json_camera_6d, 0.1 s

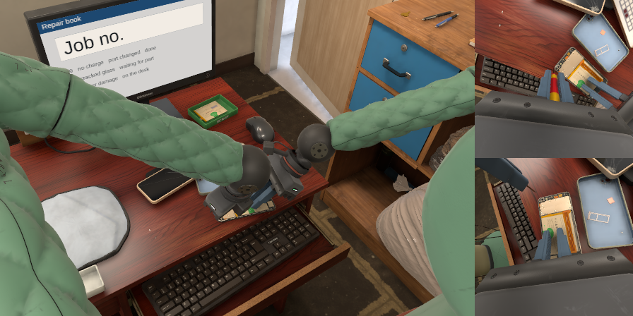R 41 103 1029, -67 66 35, -33 -68 65, 13. L -35 116 948, -25 46 85, 71 -50 48, 13. Base. Camera 824, 4 -70 -71
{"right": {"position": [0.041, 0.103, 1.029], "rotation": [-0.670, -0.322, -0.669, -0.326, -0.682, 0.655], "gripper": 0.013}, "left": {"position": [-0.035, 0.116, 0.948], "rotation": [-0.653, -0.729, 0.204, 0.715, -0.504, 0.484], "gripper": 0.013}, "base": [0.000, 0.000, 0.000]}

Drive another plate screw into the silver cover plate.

{"right": {"position": [0.041, 0.108, 1.032], "rotation": [-0.676, -0.317, -0.665, -0.327, -0.680, 0.656], "gripper": 0.013}, "left": {"position": [-0.076, 0.140, 0.932], "rotation": [-0.548, -0.837, 0.011, 0.745, -0.482, 0.461], "gripper": 0.000}, "base": [0.000, 0.000, 0.000]}
